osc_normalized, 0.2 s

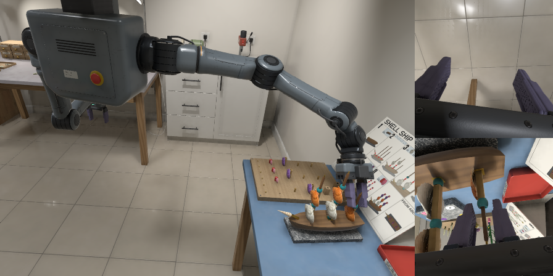R -88 -914 887, -61 -21 -77, 32 -95 0, 27. L 415 369 710, 0 0 -100, 0 100 0, 94. Base. Camera -758 -571 1430, 84 18 -51, 25 -97 6

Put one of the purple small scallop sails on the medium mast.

[0.097, 0.042, 0.006, 0.000, 0.000, 0.000, 0.42, 0.000, 0.000, 0.000, 0.000, 0.000, 0.000, -1.00, 0.000, 0.000, 0.000]
